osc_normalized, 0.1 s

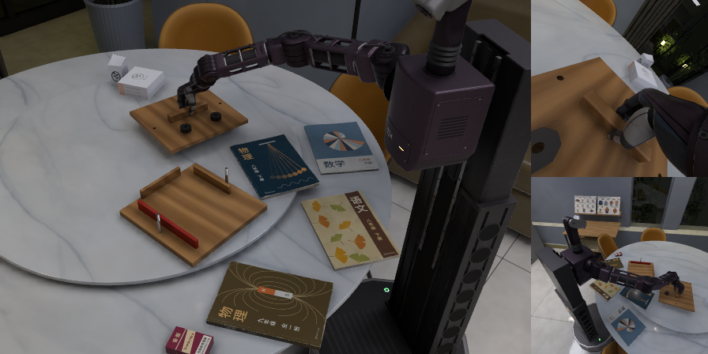R 536 -568 76, 3 4 -100, 51 -86 -1, 16, tips 13 24 104, 18 53 106, 3 52 105, -10 50 103, -23 48 92. Base. Camera 703 923 1020, -21 -74 -63, -96 26 2

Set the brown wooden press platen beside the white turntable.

[0.000, -0.001, -0.063, 0.000, 0.000, 0.000, 0.98, 0.000, 0.000, 0.000, 0.000, 0.000, 0.000, 0.000, 0.000, 0.000, 0.000, 0.000, 0.000, 0.000, 0.000, 0.000, 0.000, 0.000, 0.000]
